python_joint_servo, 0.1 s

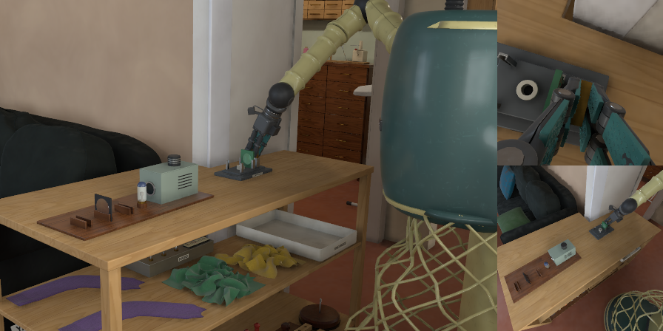R joints 149 60 3 129 56 48 98, 609 -470 821, 42 -21 -88, -43 -90 1, 11. Torso joints 576. Base. Camera 282 1478 1230, 17 -96 -23, -98 -18 3
arm.servo_j([2.605, 1.039, 0.049, 2.256, 0.973, 0.839, 1.710])
arm.gripper.move(0.011)
torso.move(0.576)
base.move(0.000, 0.000, 0.000)

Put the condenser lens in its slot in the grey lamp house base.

arm.servo_j([2.603, 1.040, 0.049, 2.255, 0.971, 0.838, 1.710])
arm.gripper.move(0.026)
